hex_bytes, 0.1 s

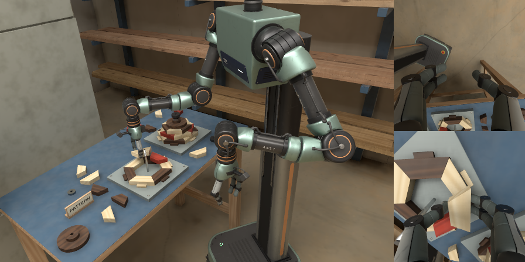R -318 795 1203, 0 100 0, -40 0 92, 36, tips 0 -27 145, 12 26 147, -12 26 147. L 60 702 775, 0 100 0, -73 0 -68, 48, tips 0 33 146, 12 -32 147, -12 -32 147. Base. Camera 883, -3 50 87, 100 6 0

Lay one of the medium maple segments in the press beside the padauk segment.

7FB8037FF800800800D5F8008008008008008008008008008008008008008008009DB800800800800800800800800800800800800
